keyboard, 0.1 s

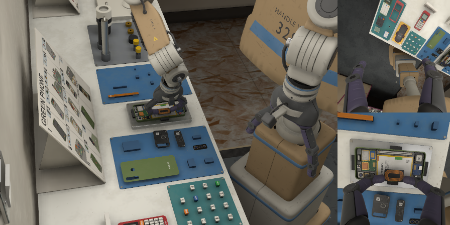R 48 1067 1112, -7 97 25, 96 0 28, 37, tips 0 -27 130, 0 27 130. L 259 679 619, 0 100 0, -69 0 72, 126, tips 0 75 146, 0 -74 147. Base. Camera 1096, 4 69 72, 100 -6 0

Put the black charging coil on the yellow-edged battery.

R> a1 f3 i1 x15
